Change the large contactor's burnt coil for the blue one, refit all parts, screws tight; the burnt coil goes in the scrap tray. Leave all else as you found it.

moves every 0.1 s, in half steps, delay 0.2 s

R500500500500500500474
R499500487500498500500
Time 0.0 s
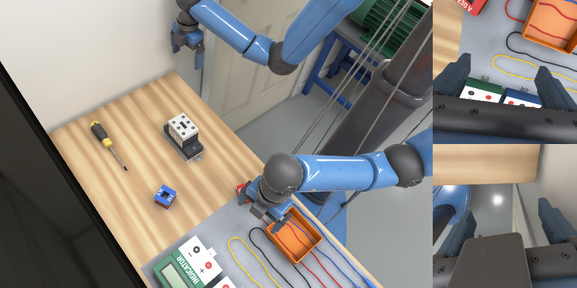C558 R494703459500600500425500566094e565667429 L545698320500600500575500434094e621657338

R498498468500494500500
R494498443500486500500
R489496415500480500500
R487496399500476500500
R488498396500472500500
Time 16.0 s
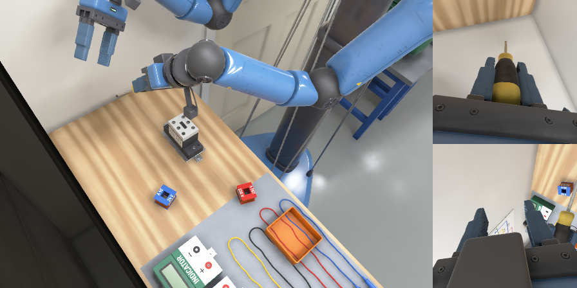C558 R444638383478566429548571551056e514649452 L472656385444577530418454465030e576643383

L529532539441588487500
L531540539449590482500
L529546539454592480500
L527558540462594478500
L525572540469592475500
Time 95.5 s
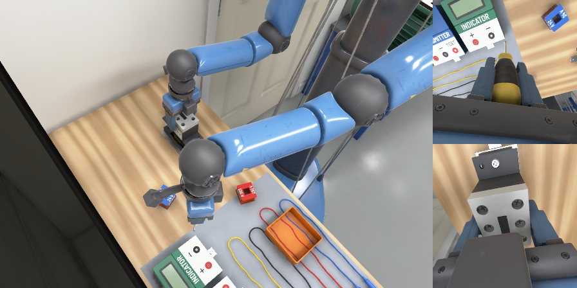C558 R491703393500600500423500436063e555658440 L506677313500600500487500599030e578614348

R409512468
R411532468501500502500
R425548472
R453560483
R479564492
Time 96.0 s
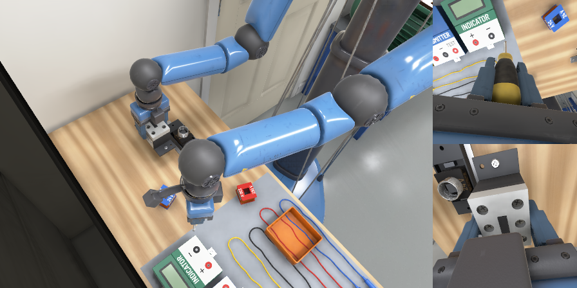C558 R469710385500600501423501436063e536654428 L506677313500600500487500599030e578614348

R494550498
R500528500
R503518503
R504512501
R502506501
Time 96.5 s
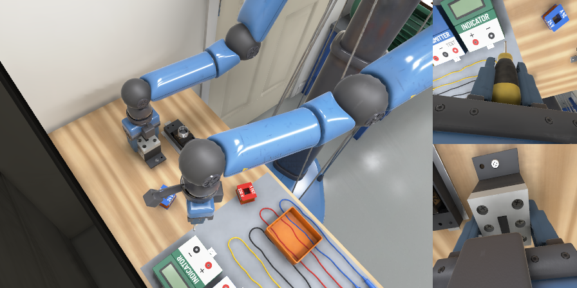C558 R465722384499600501423500436063e533652426 L506677313500600500487500599030e578614348

hold
hold
R502502501501500502514
hold
hold
hold
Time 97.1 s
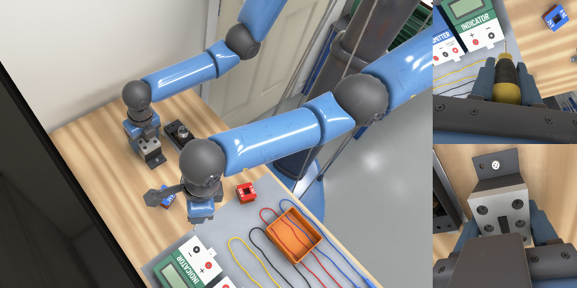C558 R466724384500600500423500436063e533652426 L506677313500600500487500599030e578614348

R500500500
R500498500500500500500
R499496502
R499484502
R500468500 L500498500
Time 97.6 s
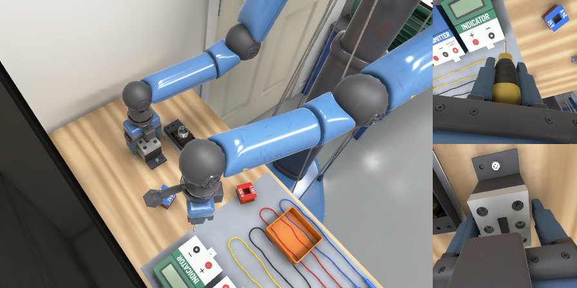C558 R466724384499600501423500436077e533652426 L506677313500600500487500599030e578614347

R502450501
R506442502
R523450508
R546466514
R569478520
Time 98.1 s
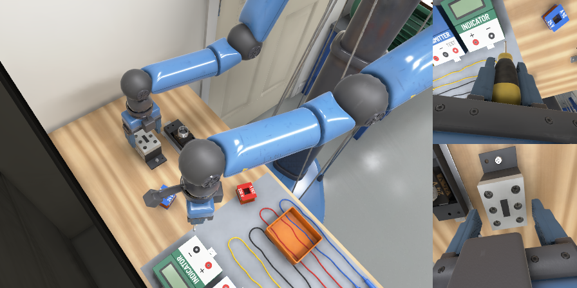C558 R468711385499600500423500436077e536653428 L506677313500600500487500599030e578614347

R583484524
R588488527
R584490526
R563494519499500498500
R538496512
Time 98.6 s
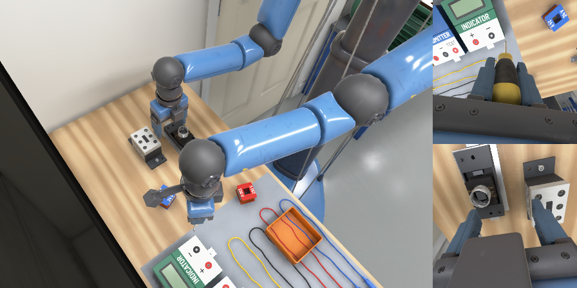C558 R489707391499600500423499436077e553658439 L506677313500600500487500599030e578614347

R519498507
R506500502
hold
hold
R500514500500500500476
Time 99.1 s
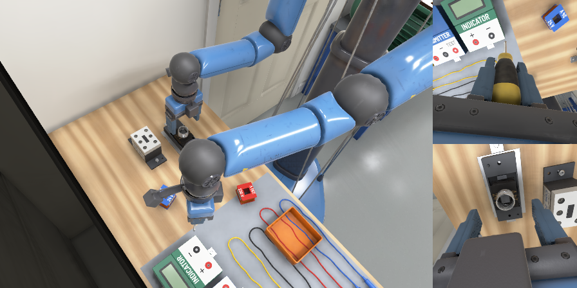C558 R495706393500600500423500436077e557658442 L506677313500600500487500599030e578614347

R500530500
R500542500
R501548498
R501538498
R500524500
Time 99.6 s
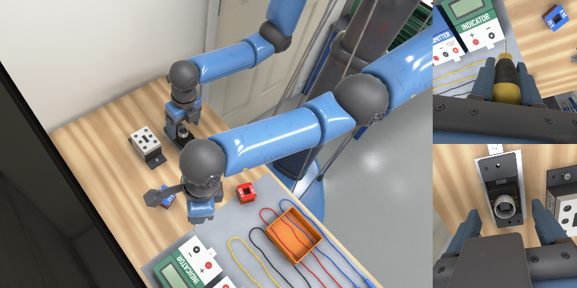C558 R495715393500600500423500436066e558658442 L506677313500600500487500599030e578614347

R500510500
hold
hold
R500500500500500500460
R500500500500500500460
R500500500500500500460
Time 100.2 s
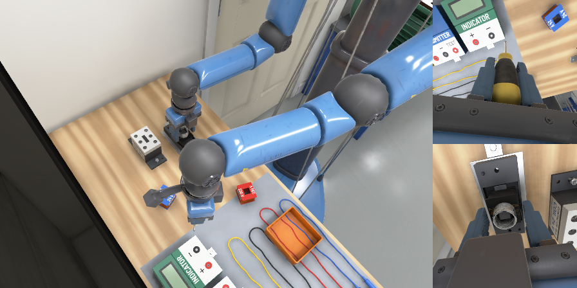C558 R495719392500600500423500436053e558658442 L506677313500600500487500599030e578614347

hold
hold
R502498501500500500461
hold
hold
R499490502
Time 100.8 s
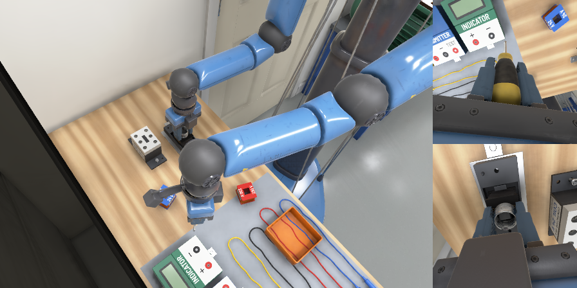C558 R495719392500600500423500436032e558658442 L506677313500600500487500599030e578614347

R499474502
R498468508
R494474523
R486490546
R479510571
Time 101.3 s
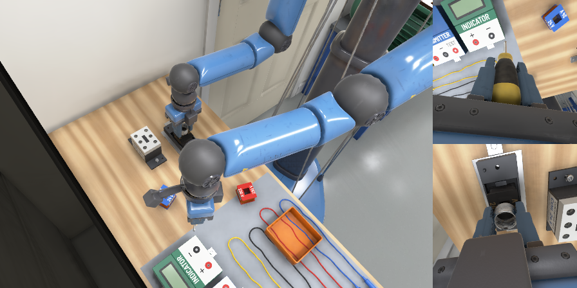C558 R494713394500600500423500436032e558658442 L506677313500600500487500599030e578614347

R475524587
R472530592
R472532592
R475536588502498501500
R479538573
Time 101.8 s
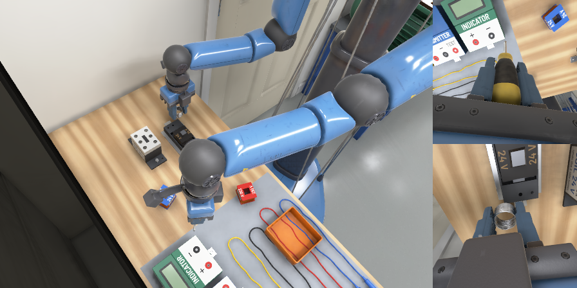C558 R488717412500600499423500436032e562658444 L506677313500600500487500599030e578614347

R485540548
R491536525
R497526510
R501516502
hold
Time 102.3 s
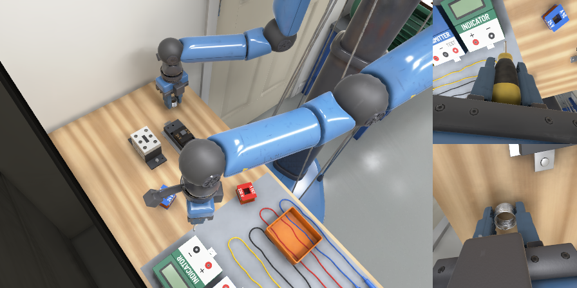C558 R483728429500600500423500436032e561658444 L506677313500600500487500599030e578614347

R500500500
hold
hold
hold
R500500500500500500531
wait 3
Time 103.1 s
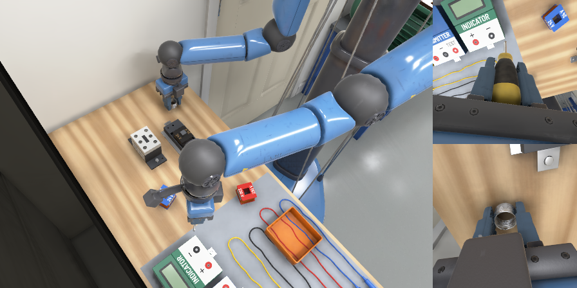C558 R483730429500600500423500436032e561658443 L506677313500600500487500599030e578614347

hold
hold
R502498501
hold
R500496500
R500484500
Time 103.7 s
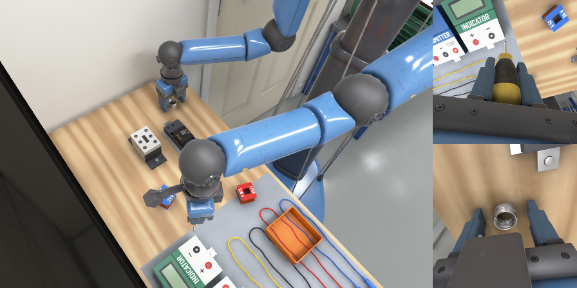C558 R483730429500600500423500436063e561658443 L506677313500600500487500599030e578614347

R501468498
R505460489
R509460473
R518464447
R524468424
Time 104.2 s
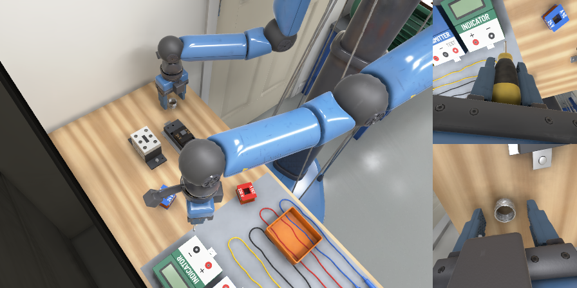C558 R484724428500600500423500436063e562658444 L506677313500600500487500599030e578614347

R527472412
R528476410
R527478412
R526478416
R519482435
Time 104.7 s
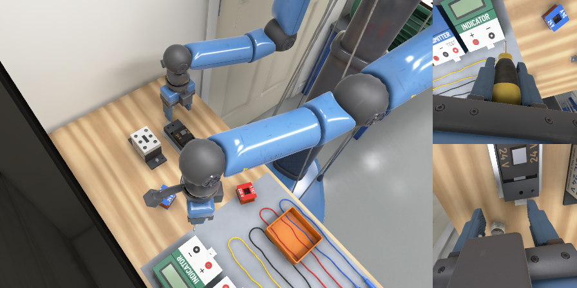C558 R490715408500600501423500436063e561658444 L506677313500600500487500599030e578614347

R513488458
R508494479
hold
hold
hold
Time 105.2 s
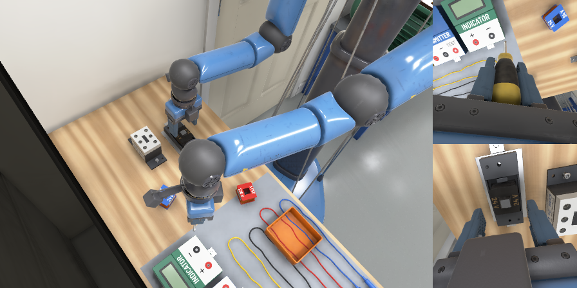C558 R495711393500600501423500436063e557658442 L506677313500600500487500599030e578614347

hold
R500512500
R500528500
R500542500500502500500
R500548500
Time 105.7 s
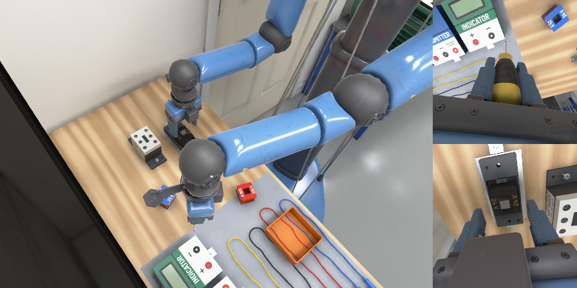C558 R495712393500600500423500436063e558658442 L506677313500600500487500599030e578614347

R500538500
R500524500
R502510501
R502502501
hold
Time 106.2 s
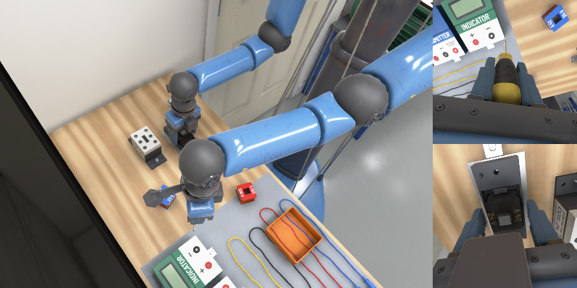C558 R494723393500600500423500436063e557658442 L506677313500600500487500599030e578614347

hold
R499500502499500502460
R499500502499500502460
R500498500500500500460
R500498500500500500460
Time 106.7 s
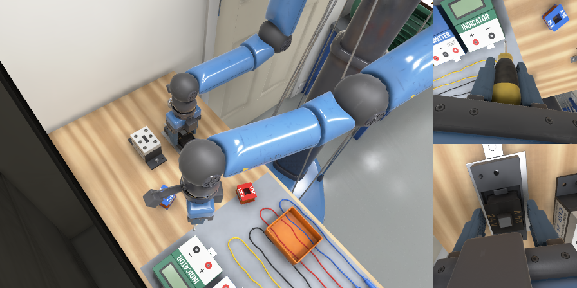C558 R494723393499600500423500436062e558658442 L506677313500600500487500599030e578614347

R500500500500500500490
R502500501500500500490
R502490501500500500490
R502474501
R500456500
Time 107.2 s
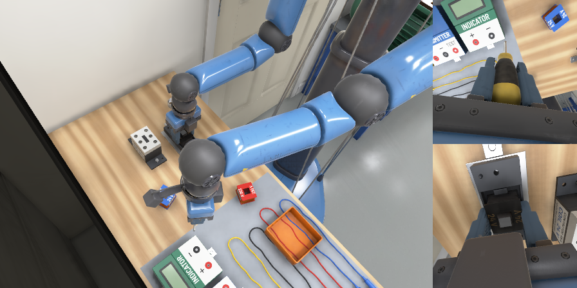C558 R495723393500600500423500436046e558658442 L506677313500600500487500599030e578614347

R500442500
R506444493500498500500
R519458484500494500500
R538474466500486500500
R557490447500478500500
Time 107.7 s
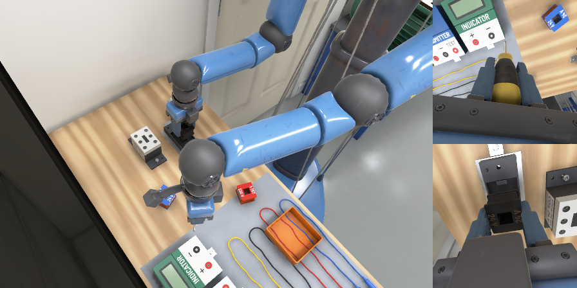C558 R496710391499600500424499435046e558658442 L506677313500600500487500599030e578614347

R571498434501472498500
R576502431499468498500
R576504431498466499500
R576506431498464499500
R576504431499462498500
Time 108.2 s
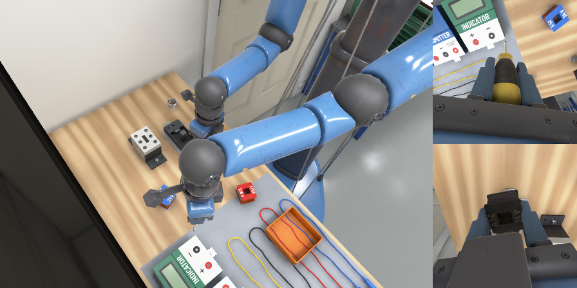C558 R513709376500600500442500419046e558658441 L506677313500600500487500599030e578614347

R576504431501460498500
R575504429500460500500
R576506431498460499500
R576504431498458499500
R576504431499460498500
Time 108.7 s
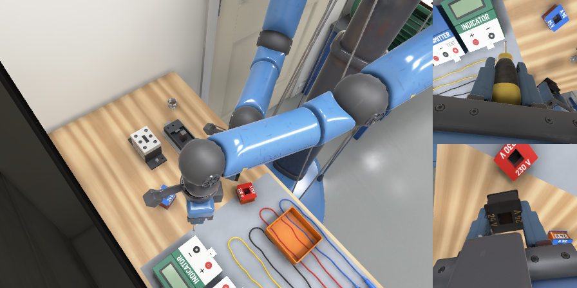C558 R536711354499600500479500402046e556657432 L506677313500600500487500599030e578614347

R574504430501460498500
R574504430500462500500
R576502429498464499500
R576502431498464499500
R574504430498468499500
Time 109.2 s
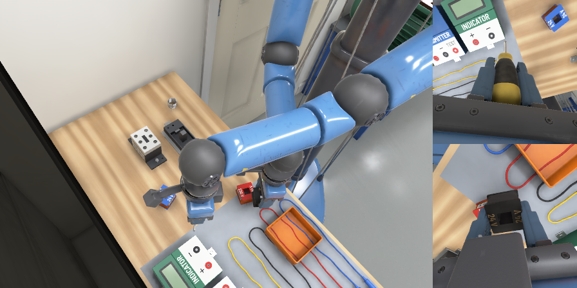C558 R554712337500600500513500401046e558655418 L506677313500600500487500599030e578614347

R574504432501472498500
R563502442501476498500
R546500458498484499500
R527498476498492499500
R511498490
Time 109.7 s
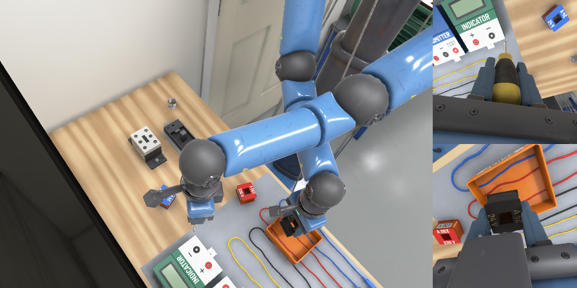C558 R574713318500600500541500409046e565645397 L506677312500600500487500599030e578614347

hold
hold
hold
hold
R500514500
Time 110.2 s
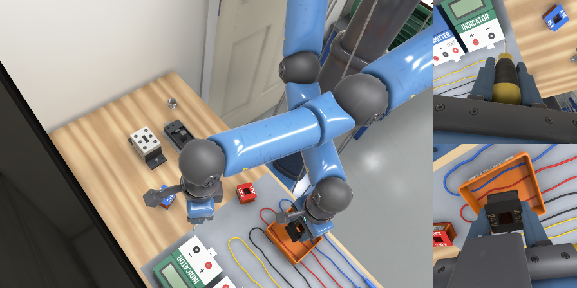C558 R576713317500600500542500409046e566645396 L506677313500600500487500599030e578614347

R500530500
R500540500
R500544500
R499536502
R499522502
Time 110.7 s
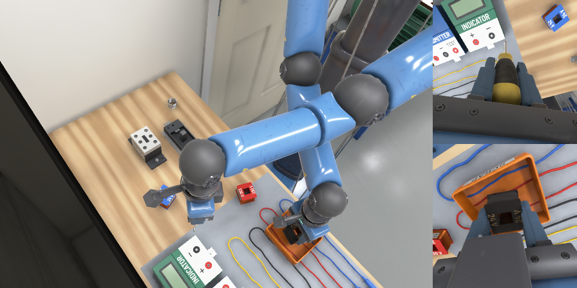C558 R576721317500600500542500409046e566644394 L506677313500600500487500599030e578614347

R502510501
hold
hold
hold
R500502500501500498521
hold
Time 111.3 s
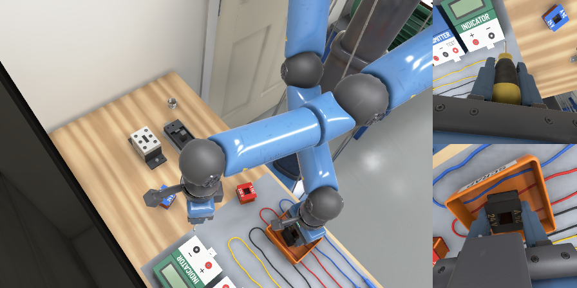C558 R576725317500600500542500409046e566643393 L506677313500600500487500599030e578614347

hold
R500502500500500500500
R500498500
hold
R499490502
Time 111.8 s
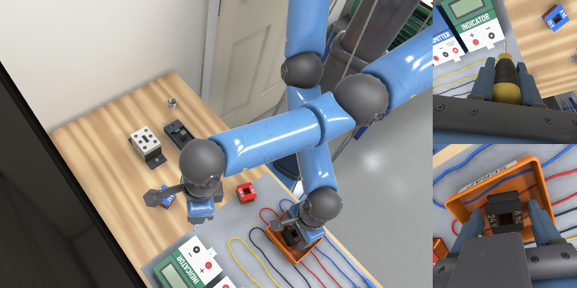C558 R576726317501600500542500409067e566642393 L506677313500600500487500599030e578614347

R500472500
R487464503498504501500
R464466509493508502500
R436476514487514503500
R412486518481522503500
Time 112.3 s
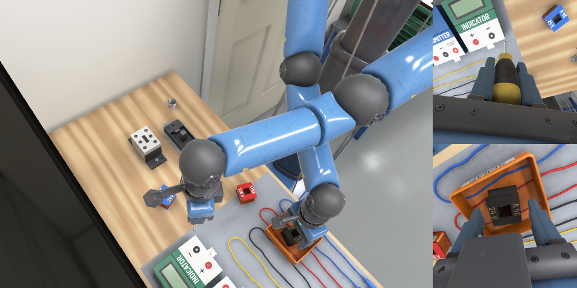C558 R573720317500600498540499408067e564646398 L506677313500600500487500599030e578614347

R399494523477528502500
R396496525477530500500
R397494523480530499500
R397494523482532497500
R398496525488534497500
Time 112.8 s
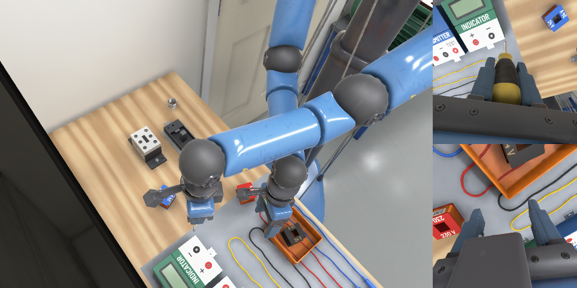C558 R551717322497598482520483404067e558653413 L506677313500600500487500599030e578614347

R398498527495534495500
R398496527503534490500
R399496529509534490500
R399498531515532491500
R398498533519532491500
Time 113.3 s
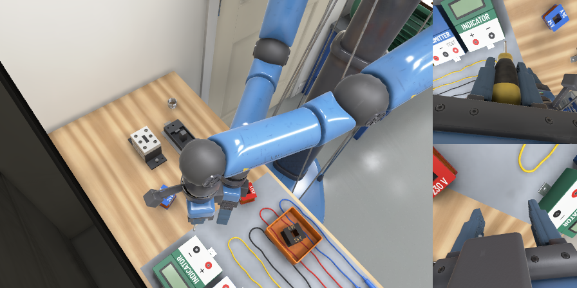C558 R522715330495597475488474404067e551655420 L506677313500600500487500599030e578614347

R400494534521530491500
R400494534522526493500
R414496529520520495500
R437496521513514497500
R463498513508508500500
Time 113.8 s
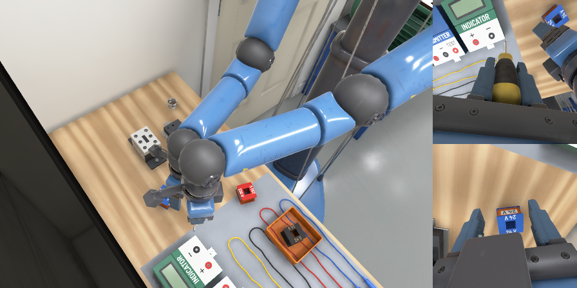C558 R491714340499600495457495410067e535647408 L506677313500600500487500599030e578614347

R488498505
hold
hold
hold
R500514500
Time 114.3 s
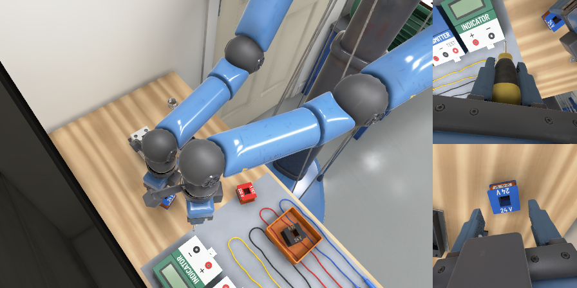C558 R484714342500600500452500412067e532645406 L506677313500600500487500599030e578614347

R500530500
R502542501
R502546499
R502536499
R502522499
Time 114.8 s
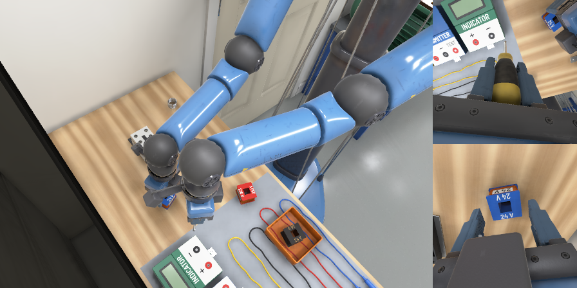C558 R485720342500600500452500412067e531645405 L506677313500600500487500599030e578614347

R502510501
hold
hold
R500500500500502500460
R500500500500502500460
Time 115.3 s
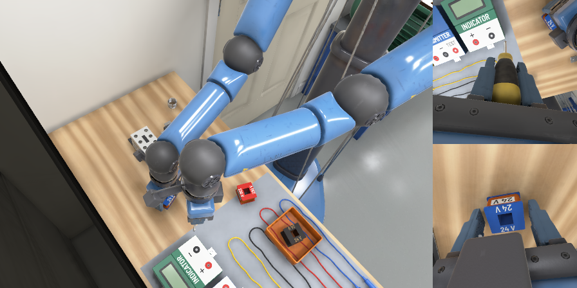C558 R485726342500600500452500412067e530643403 L506677313500600500487500599030e578614347

R500498500500500500460
R500498500500500500460
R500498500500500500490
R500498500500500500490
R501492504500502500490
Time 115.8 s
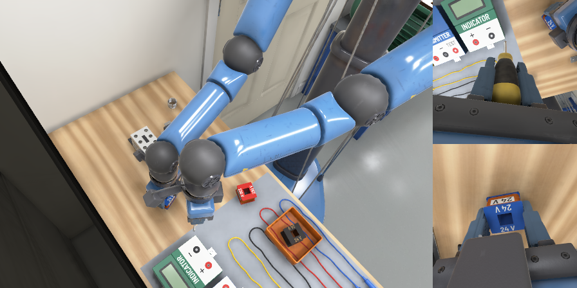C558 R485726342500600500451500413050e530643403 L506677313500600500487500599030e578614347

R502478509500508500500
R505468528500530500500
R510462558500558500500
R515464578500580500500
R518470583500592500500
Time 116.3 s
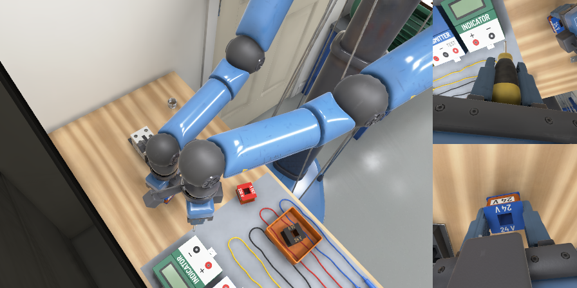C558 R485721346500600500437500422050e532646407 L506677312500600500487500599030e578614347

R516476583500596500500
R514478580500596500500
R513478578502596501500
R513476576502596499500
R514476580501596498500
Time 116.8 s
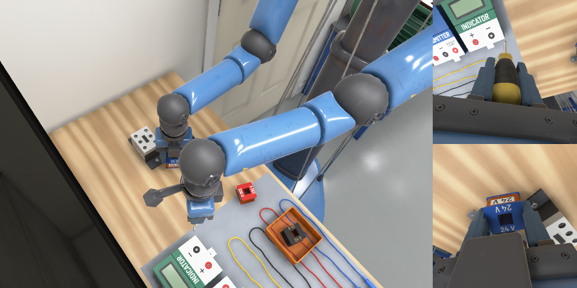C558 R490713371499600500400499509050e546656429 L506677313500600500487500599030e578614347

R516478587500592500500
R515486576500576500500
R511500553500550500500
R505508528502524501500
R501504511502508501500
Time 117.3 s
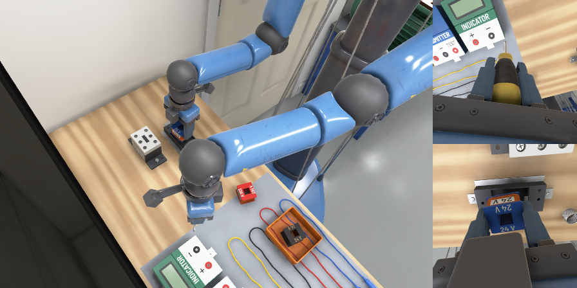C558 R494709390500600499431500573050e555658439 L506677313500600500487500599030e578614347

hold
hold
hold
R500518500
R500538500501500498500
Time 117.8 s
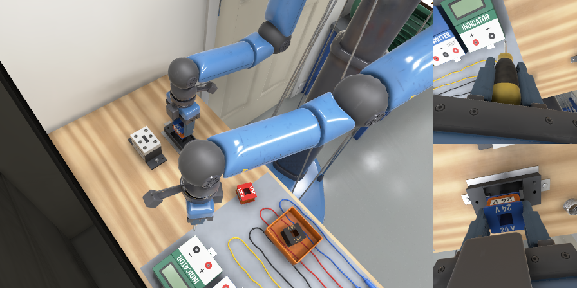C558 R494710392500600500436500577050e557658441 L506677312500600500487500599030e578614347

R500550500
R498554499
R500544500
R501526498499500502500
R501510498
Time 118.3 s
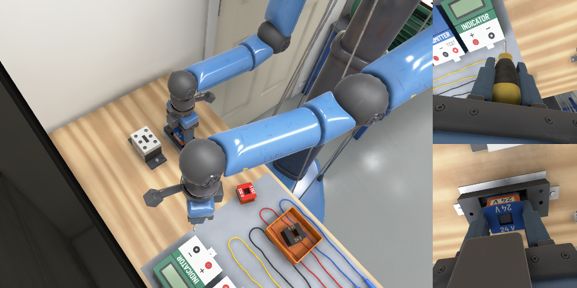C558 R494722393501600501436500577050e557658441 L506677313500600500487500599030e578614347

hold
hold
hold
R500506500501500498514
hold
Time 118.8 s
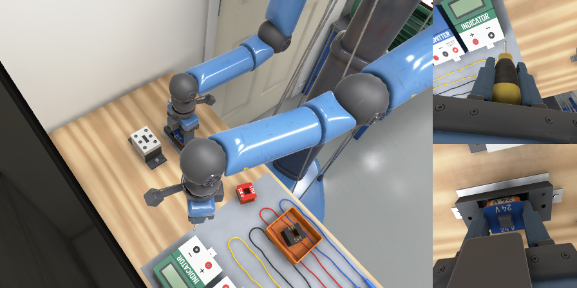C558 R494723392500600500436500577050e557658441 L506677313500600500487500599030e578614347

hold
hold
hold
hold
R500492500
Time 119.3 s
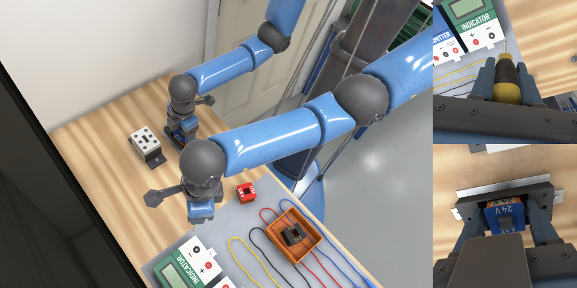C558 R494724392500600500436500577063e557658441 L506677313500600500487500599030e578614347

R500474500
R495458511500484500500
R492454529500460500500
R488464546500440500500
R484480560500428500500
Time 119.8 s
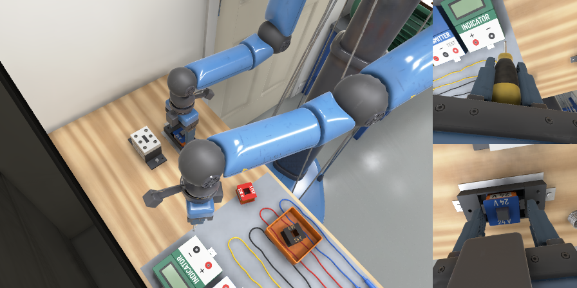C558 R493716395500600500426500567064e558658442 L506677313500600500487500599030e578614347

R481494563500422500500
R482502561500420500500
R480506559502418501500
R482508561501418502500
R484510562499420502500
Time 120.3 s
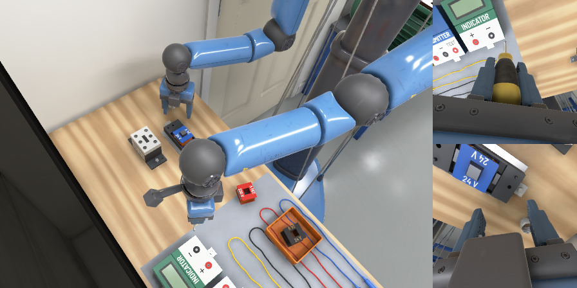C558 R489714410501600500400501508064e561658444 L506677313500600500487500599030e578614347

R483512566500422500500
R482512559502434501500
R485508548502454501500
R490504530502472501500
R497502512
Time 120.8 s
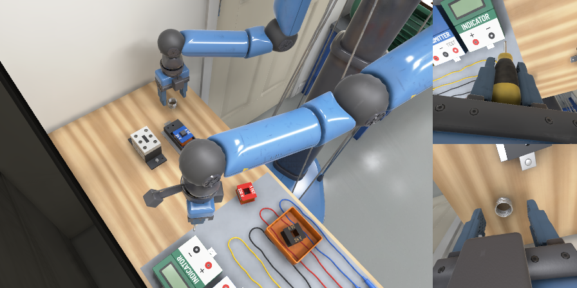C558 R483717428500600500420500440064e562658444 L506677313500600500487500599030e578614347

R499500502
R500500500500500500500
hold
hold
R500512500500500500489
R502528499
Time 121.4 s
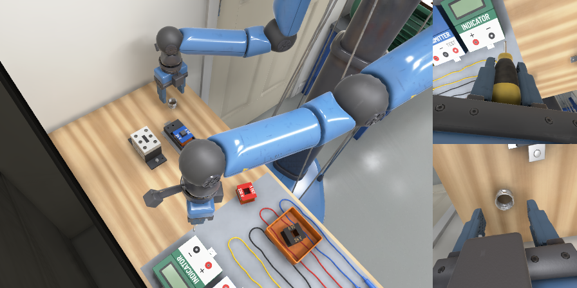C558 R483718430500600500423500436064e561658444 L506677313500600500487500599030e578614347

R502542499
R502548499
R500538500
R500522500499500502500
R500510500
